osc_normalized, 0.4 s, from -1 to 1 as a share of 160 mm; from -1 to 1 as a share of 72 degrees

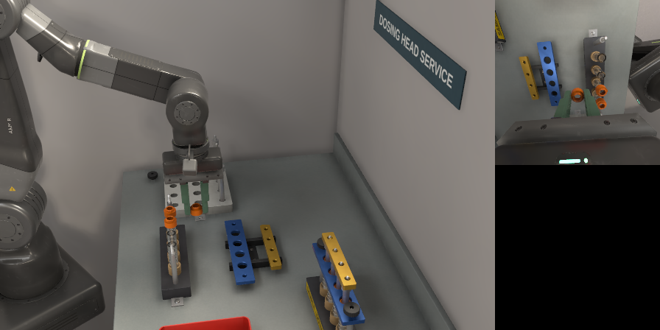R 318 -292 135, 1 0 -100, -83 56 0, 24. Camera -255 -1082 809, 58 64 -51, 73 -68 -2

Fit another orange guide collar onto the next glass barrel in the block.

[-0.329, 0.051, -0.050, 0.000, 0.000, 0.000, 1.00]
